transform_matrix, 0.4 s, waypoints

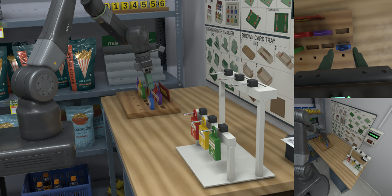R 516 269 133, 17 0 -98, -1 -100 0, 48. Base. Camera 199 -1248 504, 19 95 -27, 98 -21 -6
matrix: 0.985 -0.009 0.174 0.516 -0.009 -1.000 -0.002 0.269 0.174 0.000 -0.985 0.133; gripper: 0.048
base: 0.000 0.000 0.000

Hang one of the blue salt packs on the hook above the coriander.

matrix: 0.985 -0.009 0.174 0.516 -0.009 -1.000 -0.001 0.269 0.174 0.000 -0.985 0.092
